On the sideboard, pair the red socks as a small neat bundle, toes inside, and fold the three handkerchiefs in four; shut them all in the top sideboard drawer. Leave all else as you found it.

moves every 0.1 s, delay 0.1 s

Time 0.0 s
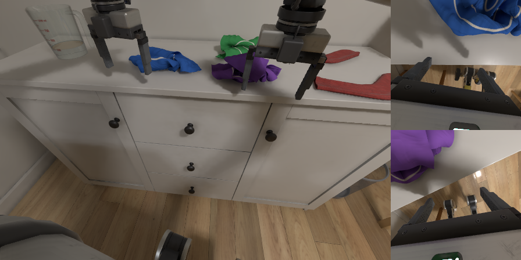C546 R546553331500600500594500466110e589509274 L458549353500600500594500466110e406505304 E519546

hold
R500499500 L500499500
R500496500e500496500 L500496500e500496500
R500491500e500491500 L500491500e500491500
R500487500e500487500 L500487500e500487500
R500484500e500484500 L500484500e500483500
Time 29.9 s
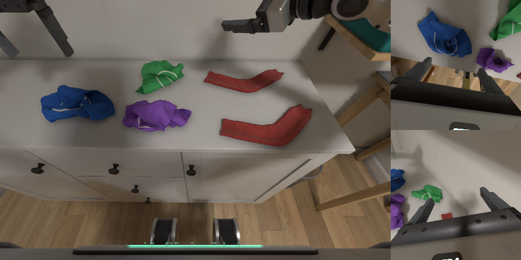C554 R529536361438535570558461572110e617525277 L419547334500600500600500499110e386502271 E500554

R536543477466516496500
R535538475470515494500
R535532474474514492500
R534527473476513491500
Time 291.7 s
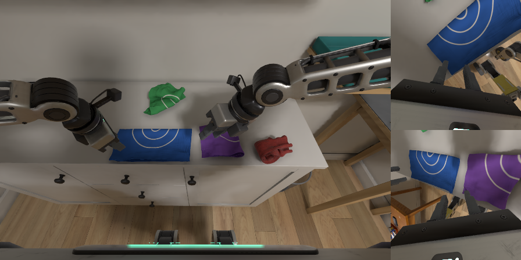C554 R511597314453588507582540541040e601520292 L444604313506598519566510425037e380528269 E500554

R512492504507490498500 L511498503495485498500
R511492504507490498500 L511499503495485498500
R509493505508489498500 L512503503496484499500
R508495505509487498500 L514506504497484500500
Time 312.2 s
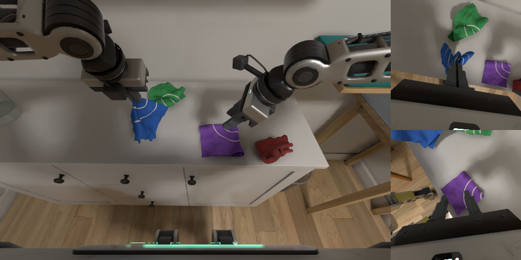C554 R524588320457588517538500593040e610515283 L463574328501593537600500499002e394518287 E500554

hold
hold
hold
hold
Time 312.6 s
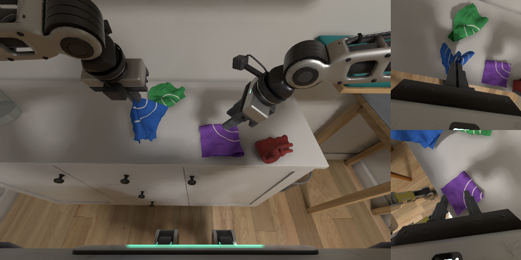C554 R524588320457588517538500593040e610515283 L463575328501593537600500499002e394518287 E500554

hold
hold
hold
hold
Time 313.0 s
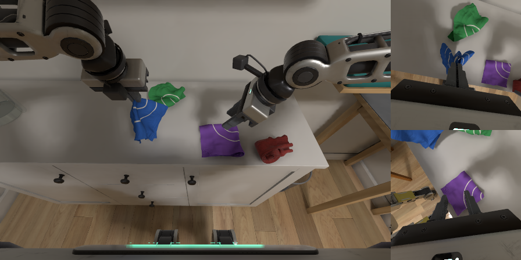C554 R524588320457588517538500593040e610515283 L463575328501593537600500499002e394518287 E500554

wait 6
L486498501502503500500
L473497503502506500500e477500475
L467497503502508499500
L468497503502508499500
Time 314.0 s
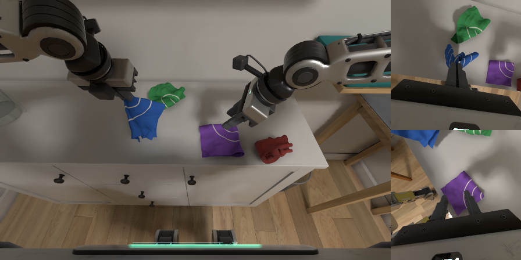C554 R524588320457588517538500593040e610515283 L456574329503592539600500493002e389519282 E500554

L469497504503508500500
L469497504503508500500
L468497504502508500500
L468497503502508500500
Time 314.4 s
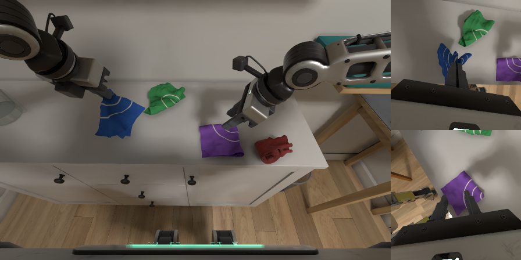C554 R524589320457588517538500593040e610515283 L442573331509590542598499481002e379521268 E500554

L468497503502508500500
L468497504503508500500
L468497504503509500500
L468498503502509500500
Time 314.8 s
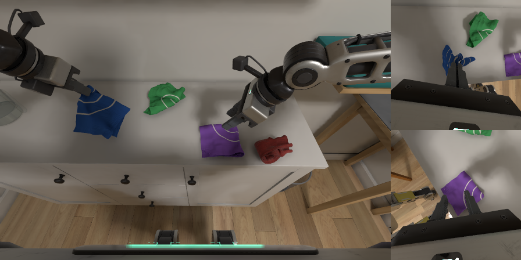C554 R524588320457588517538500593040e610515283 L428572333514589544595500469002e374524255 E500554

L470499505502508499500
L471500506502508499500
L471501507502509499500
L471502507502509499500
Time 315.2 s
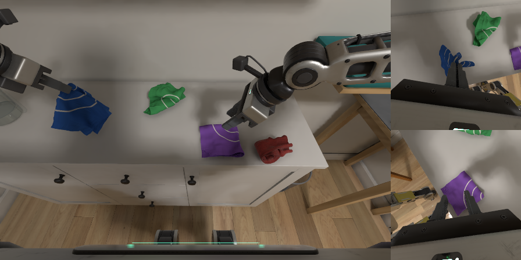C554 R524588320457588517538500593040e610515283 L415571335521587544591500458002e372526247 E500554

L471502507502508499500
L471501507502508499500
L471501508502508499500
L471501508502509499500
